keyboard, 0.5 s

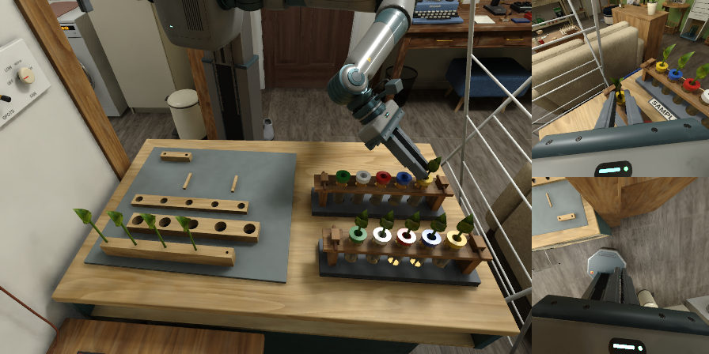R -532 226 944, 0 100 1, -90 -1 43, 4. L 334 480 483, 65 59 -48, -58 -2 -82, 20. Base. Camera 1485, -4 71 70, 100 5 0

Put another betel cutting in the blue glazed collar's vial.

R> z3 L> a36 r7 w26
